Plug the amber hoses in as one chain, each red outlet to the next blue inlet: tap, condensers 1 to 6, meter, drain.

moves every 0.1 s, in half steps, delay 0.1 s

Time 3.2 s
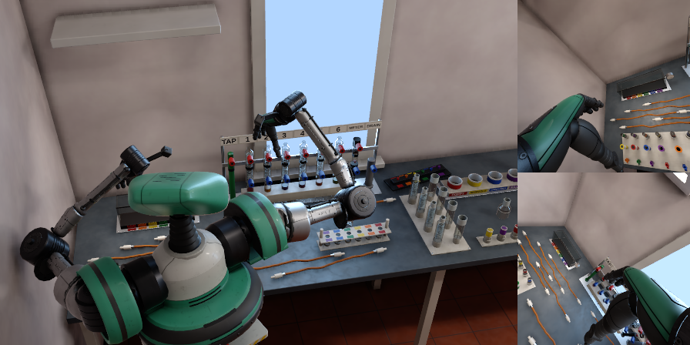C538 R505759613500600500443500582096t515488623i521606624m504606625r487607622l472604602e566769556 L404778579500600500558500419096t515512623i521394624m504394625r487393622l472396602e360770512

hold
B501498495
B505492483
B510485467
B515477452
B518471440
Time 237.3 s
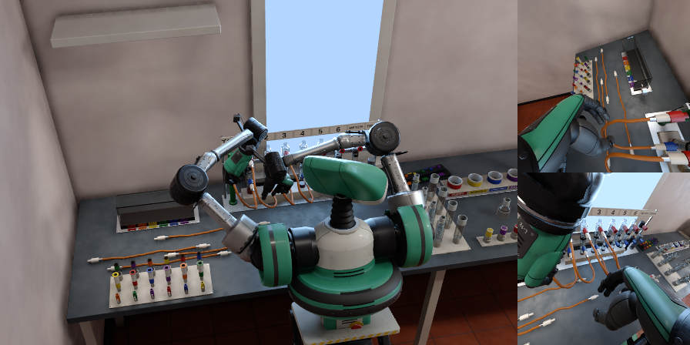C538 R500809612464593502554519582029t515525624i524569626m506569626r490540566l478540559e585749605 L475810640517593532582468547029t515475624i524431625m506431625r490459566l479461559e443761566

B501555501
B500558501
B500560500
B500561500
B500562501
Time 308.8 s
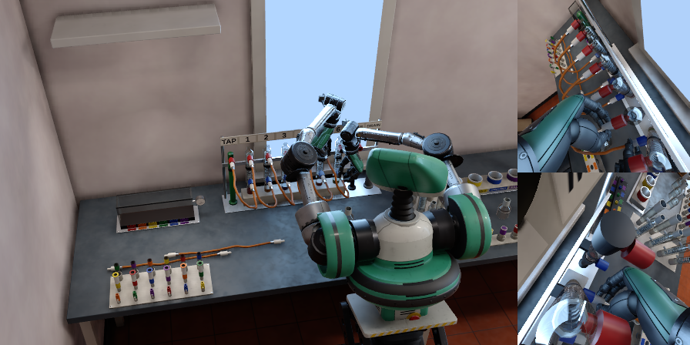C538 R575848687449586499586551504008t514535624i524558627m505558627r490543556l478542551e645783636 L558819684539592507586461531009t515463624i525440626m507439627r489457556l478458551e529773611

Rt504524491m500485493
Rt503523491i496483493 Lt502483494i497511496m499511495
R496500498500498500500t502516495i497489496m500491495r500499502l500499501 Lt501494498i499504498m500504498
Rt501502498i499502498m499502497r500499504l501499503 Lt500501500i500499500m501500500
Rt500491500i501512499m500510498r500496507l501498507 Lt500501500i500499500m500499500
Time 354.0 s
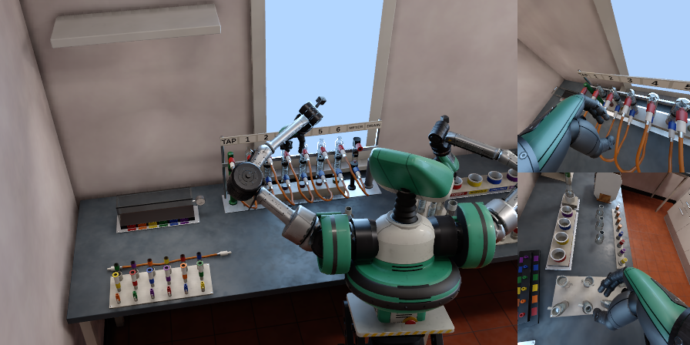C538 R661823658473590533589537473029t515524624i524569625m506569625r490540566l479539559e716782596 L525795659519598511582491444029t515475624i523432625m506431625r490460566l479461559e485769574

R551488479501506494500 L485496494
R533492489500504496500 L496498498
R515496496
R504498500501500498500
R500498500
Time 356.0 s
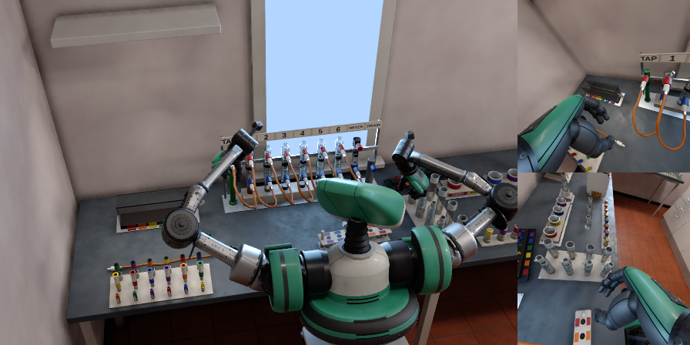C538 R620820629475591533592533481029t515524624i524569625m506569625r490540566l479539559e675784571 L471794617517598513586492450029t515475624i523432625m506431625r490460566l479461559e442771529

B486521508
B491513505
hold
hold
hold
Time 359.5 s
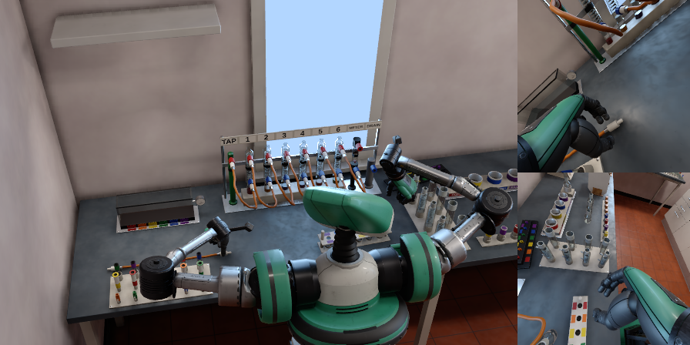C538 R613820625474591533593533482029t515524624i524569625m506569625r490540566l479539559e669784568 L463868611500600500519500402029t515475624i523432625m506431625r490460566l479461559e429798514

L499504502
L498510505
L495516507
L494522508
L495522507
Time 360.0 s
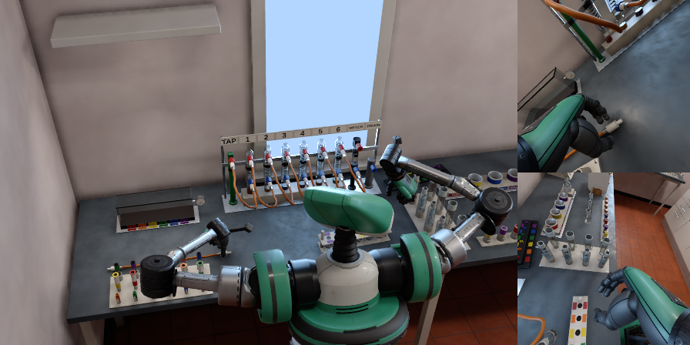C538 R613820625474591533593533482029t515524624i524569625m506569625r490540566l479539559e669784568 L462872612500600500519500402029t515475624i523432625m506431625r490460566l479461559e429799516

L498520505
L499518502
L499514502
L500510500
hold
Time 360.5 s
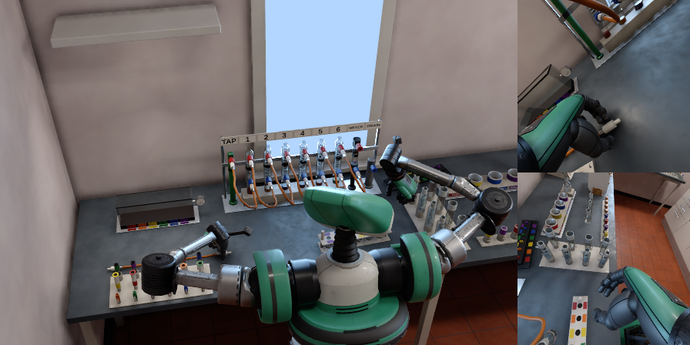C538 R613820625474591533593533482029t515524624i524569625m506569625r490540566l479539559e669784568 L462876613500600500519500402028t515475624i523433625m506431625r490460566l479461559e430799518

L501506498
Li501498500
hold
Li501498501
Rt500497500i500503500m500503500 Lt500498501i500500501m500502501
Rt500496500i500504500m500504500 Lt500496500i500503500m500504500
Lt500495500i500504500m500505500
L498508499t501494500i500505500m500505500
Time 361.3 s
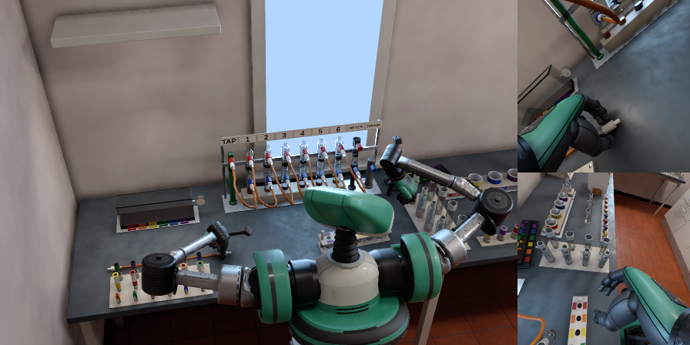C538 R613820625474591533593533482036t515521624i524572625m506572625r490540566l479539559e669784568 L462876613500600500519500402025t514474625i524434625m506434625r490460566l479461559e430799518

Lt501494500i500504500m500505500
Lt501493499i500505500m500505500
Lt501492499i500505500m500505500
Lt501492499i500505500m500505500
Li500505500m500505500
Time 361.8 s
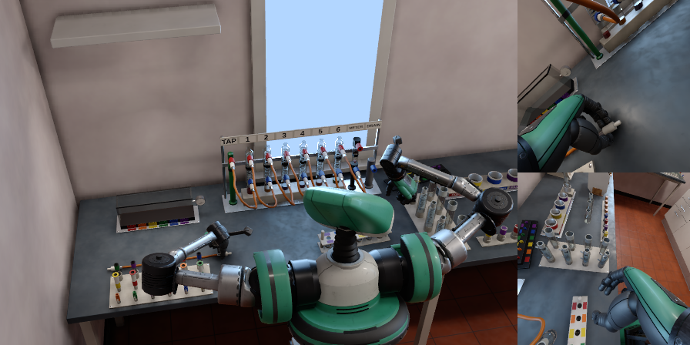C538 R613820625474591533593533482037t515521624i524573625m506573625r490540566l479539559e669784568 L462876613500600500519500402014t515470625i524441626m506442626r490460566l479461559e430799518

Lt500499500i500506500m500500499
Lt501492498i499503499m500503498
Lt501483495i498505498m500506497r500500498l500499498
Lt502475491i498508496m499509496r500500497l501500497
Li498509496m499510496l501500497
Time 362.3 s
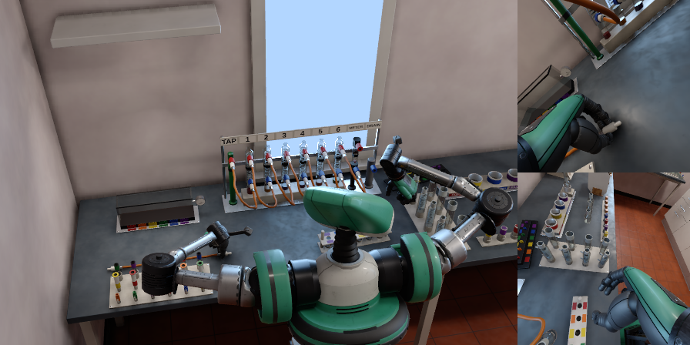C538 R613820625474591533593533482037t515521624i524573625m506573625r490540566l479539559e669784568 L462876614500600500519500402010t514468624i524443626m506443625r490460564l479461557e430799518

Lt503477492i498511496m499511495r500500497l501500497
R494500499497502503500 Lr500500497
R485500494495504507500 L499506497l500500498
R474502489490508513500 L498502499r499500497l500500498
R465504485484512517500 L497498501
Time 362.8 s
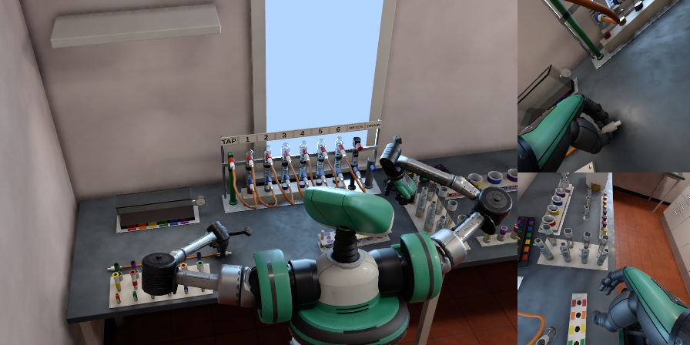C538 R610821624470591530590537478037t515521624i524573625m506573625r490540566l479539559e668784569 L462876614500600500519500402010t515468624i524443626m506443625r490460560l479461554e430799518

R455504482480516522500 L496488505499500497500
R452506481479518523500 L496476509500498496500t502481494i498509496m500509496r500499498l500499499
R449506477478518525500 L496466514500498496500t501484495i498508497m500507497
R451506476477518527500 L497458516500498496500l500499499
R451506476477518527500e495502507 L496450520501498494500r500499499l500499499
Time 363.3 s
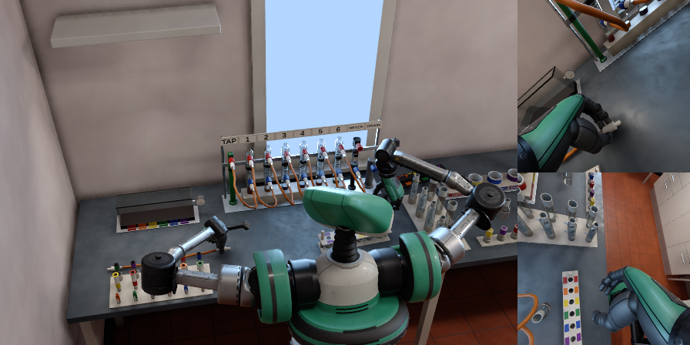C538 R597822618455587519576548456037t515521624i524573625m506573625r490540566l479539559e665784573 L461869616503600500520499402010t515468624i523443625m506443625r490459557l479460552e430798518

R451506476477518527500e496500505 L493444521500496489500i499508497
R451506476477518527500 L492434523499496487500
R453506477477518527500 L493428525499494487500r500498499l500499499
R457508479477518527500 L492420527500494485500
R457506479477518527500 L492414529499494482500
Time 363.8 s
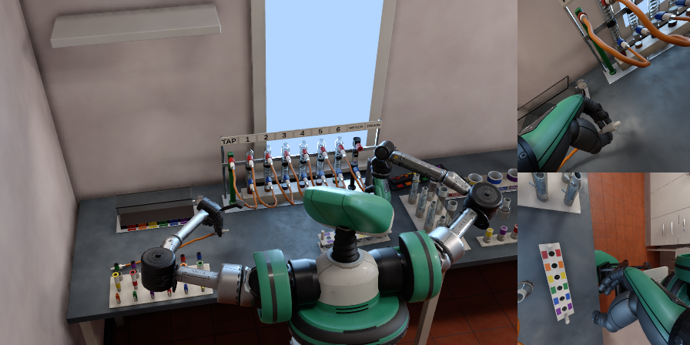C538 R583823612437577511554553435037t515521624i524573625m506573625r490540566l479539559e664785575 L460852622515599500524497403010t514468624i524443625m506443625r490457556l478458551e430794518

R457508479477518527500 L488406532499492478500
R457506479477518527500 L488402532500490476500
R457508479477518527500 L488400532501490474500e505476519
R457508479479518528500 L488402532501490472500e511472520
R458508477479518528500 L487406529500490471500
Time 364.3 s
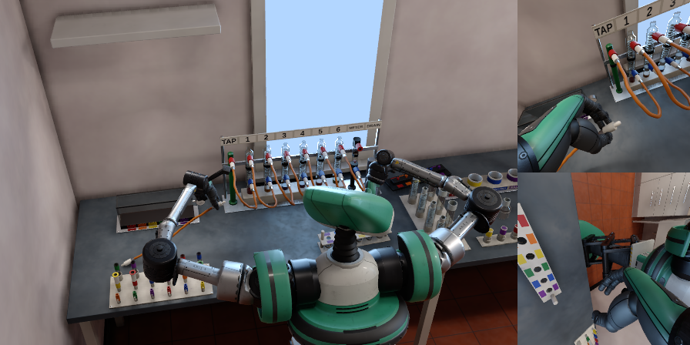C538 R571825606422562508529548417037t515521624i524573625m506573625r490540566l479539559e666790574 L458826631537593502530491405010t514468624i524443625m506443625r490457556l478458550e432789523

R456508476477518527500 L486412527498488469500
R456506476477516527500 L488414527501488468500
R456508476477516527500 L487420529501486468500
R456508476477518527500 L485426528499486467500
R454508475477518527500 L485432528500486465500
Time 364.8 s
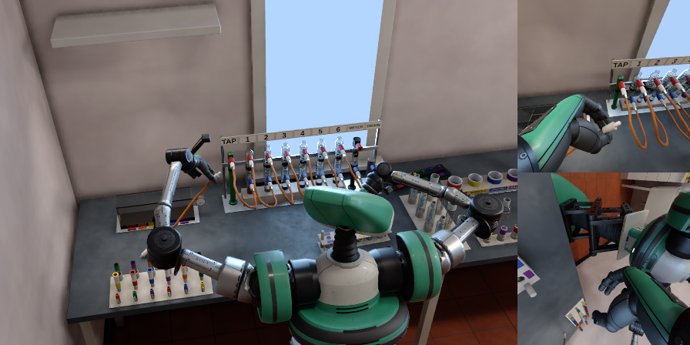C538 R559826601410543511505533406037t515521624i524573625m506573625r490540566l479539559e668796573 L455803638562578507536480409010t514468624i524443625m506443625r490457556l478458550e434784530

R452508475477518527500e507518494 L485440528501488463500
R449510473477518527500e506518496 L485446528501488463500
R441510470477518527500e498522504 L485452528499486462500t503484495m500509496
R437510465479518528500 L487456529499486462500
R435510465481516524500 L488460527500486465500
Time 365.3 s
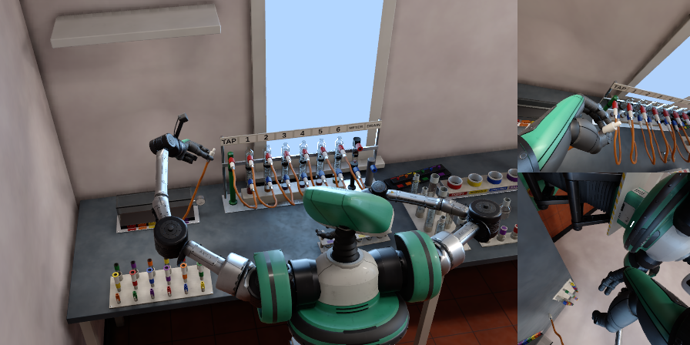C538 R544827594405524520483512402037t515521624i524573625m506573625r490540566l479539559e667802573 L453789646583553515537467413010t514468624i524443625m507443625r490457556l478458550e438783538

R438508466485512520500 L491462526500486465500
R452506475489508515500 L493462521500486465500e510496517
R469502482493506510500 L497460516500486465500e505498504
R485500489 L505456509501488468500e501496498
L513458501500488470500e492504488
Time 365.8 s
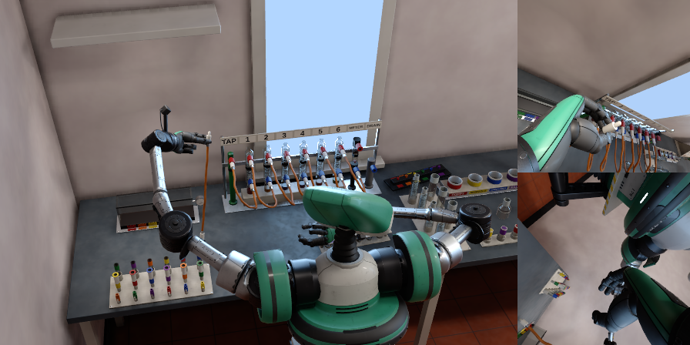C538 R533828589404515525475500403037t515521624i524573625m506573625r490540566l479539559e664807577 L452777652593525525534455417010t514468624i524443625m507443625r490457556l478458550e440782542

L518460493500490471500e489504475
L525464487500490476500t503483495i498508497
R500500500 L532462477501492478500t503481494i498509497m499510495
L540460469500494480500t504479493i498510496m499511494
L547458462500494485500t504481494i498509497m499510495
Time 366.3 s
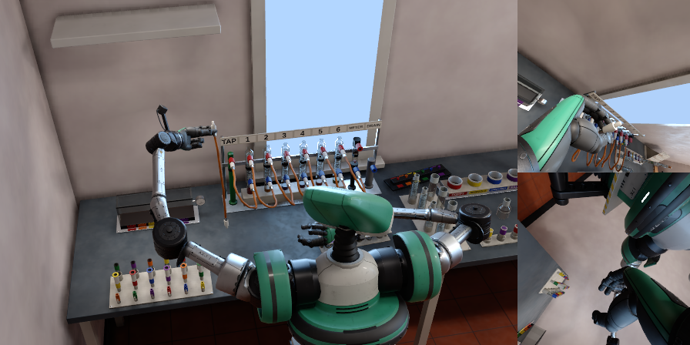C538 R533829589404515525475500403037t515521624i524573625m506573625r490540566l479539559e663807577 L459766647594504533530448420010t514468624i524443625m507443625r490457556l478458550e436783534

L555460454499496487500t503484495i498507497m499509496
L561458446500496489500
L565460441501498492500
L568464440500498496500
L565470441499500497500
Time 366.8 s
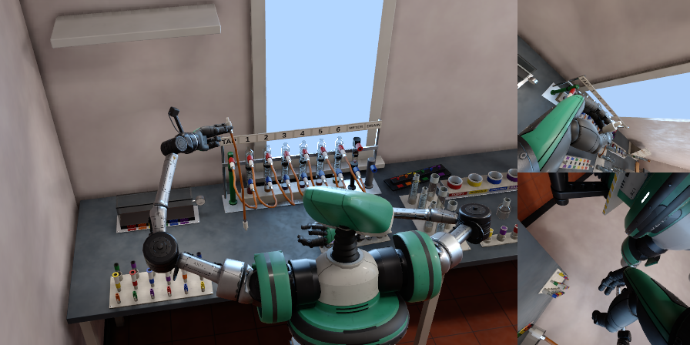C538 R533829589404515525475500403037t515521624i524573625m506573625r490540566l479539559e663807577 L475756634593496536528446421010t515468625i524443625m506443625r490457556l478458550e432784521

L561474446t503483495
L558480449
L553484454t503484495
L546486459
L540488465500500500500
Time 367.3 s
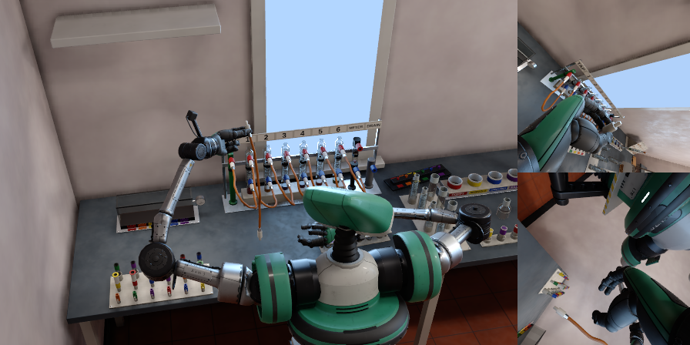C538 R533829589404515525475500403037t515521624i524573625m506573625r490540566l479539559e663807577 L489751621593496536528445421010t515468625i524443625m506443625r490457556l478458550e431785515

L533490469
L527490475
L521492481
L515494487
L510496491
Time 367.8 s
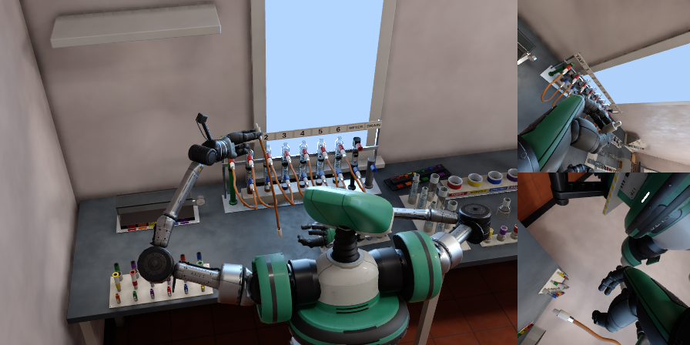C538 R533829589404515525475500403037t515521624i524573625m506573625r490540566l479539559e663807577 L496749614593496536528445421010t515468625i524443625m506443625r490457556l478458550e431785513

hold
hold
hold
hold
hold
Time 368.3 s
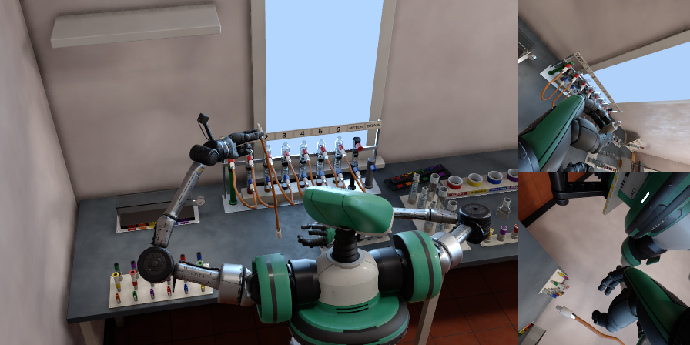C538 R533829589404515525475500403037t515521624i524573625m506573625r490540566l479539559e663807577 L497748614593496536528445421010t515468625i524443625m506443625r490457556l478458550e431785512

hold
hold
hold
hold
hold
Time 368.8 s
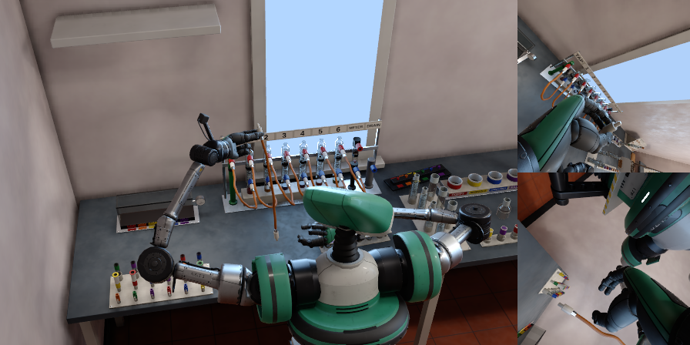C538 R533829589404515525475500403037t515521624i524573625m506573625r490540566l479539559e663807577 L497748614593496536528445421010t515468625i524443625m506443625r490457556l478458550e431785512

hold
hold
hold
hold
hold
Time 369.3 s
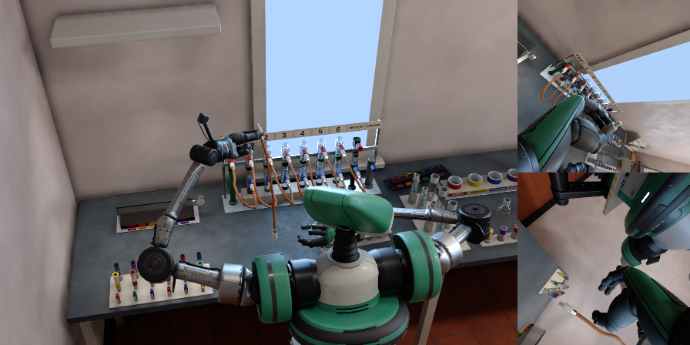C538 R533829589404515525475500403037t515521624i524573625m506573625r490540566l479539559e663807577 L497748614593496536528445421010t515468625i524443625m506443625r490457556l478458550e431785512

hold
hold
hold
R489504504498500499500
R478510510496500498500
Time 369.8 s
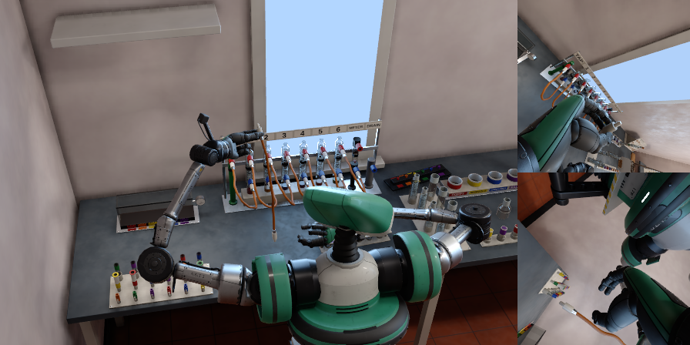C538 R532829589404515525475500403037t515521624i524573625m506573625r490540566l479539559e663807578 L497748614593496536528445421010t515468625i524443625m506443625r490457556l478458550e431785513

R463520519495500496500
R450528524493500495500
R444530528494502493500
R445528526494502493500
R454520521
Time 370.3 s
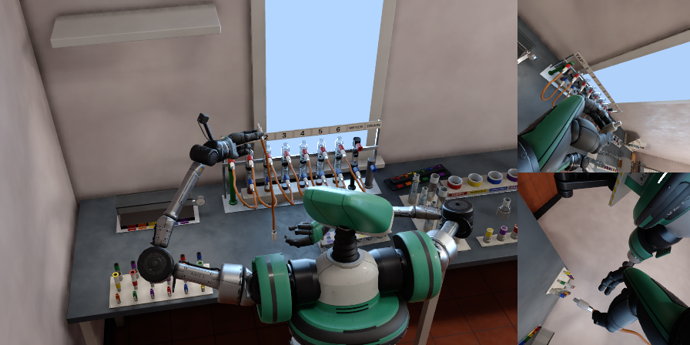C538 R520836596405521524474496403037t515521624i524573625m506573625r490540566l479539559e651810587 L497748614593496536528445421010t515468625i524443625m506443625r490457556l478458550e431785513

R461514514
R468510508
R473506506
R481504505498500499500
R487502505
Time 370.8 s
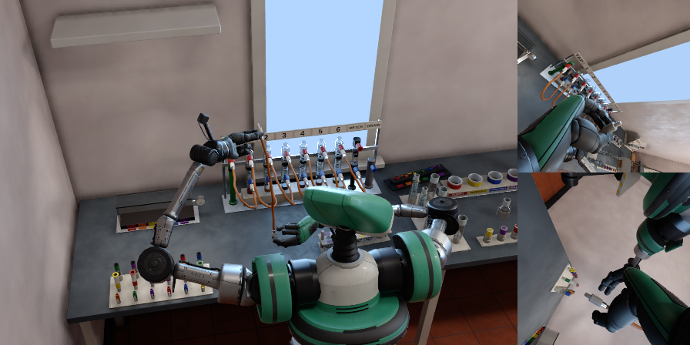C538 R512838598405522524474495403037t515521624i524573625m506573625r490540566l479539559e642812591 L497748614593496536528445421010t515468625i524443625m506443625r490457556l478458550e431785512

hold
hold
hold
R499500497501502503500t500506500i500495500m500495500
R499500497499502506500
R498500499t500505500i500495500m500495500
